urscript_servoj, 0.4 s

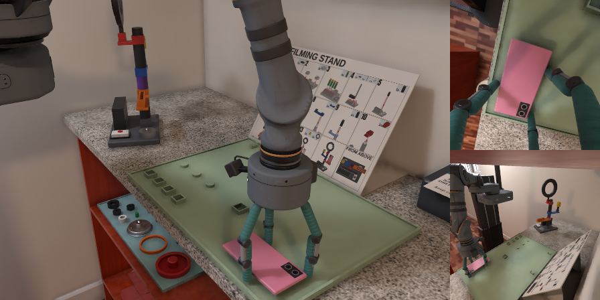R joints 78 -39 72 92 -6 19 -12, 391 -395 901, 0 0 -100, 50 86 -1, 104. Torso joints 979. Camera -2 -810 1386, 52 74 -43, 82 -57 -1
servoj([1.3580, -0.6802, 1.2610, 1.5985, -0.1001, 0.3260, -0.2163])
rq_move(48)
set_torso([0.979])

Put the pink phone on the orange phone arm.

servoj([1.3578, -0.6797, 1.2611, 1.5984, -0.0998, 0.3263, -0.2174])
rq_move(72)
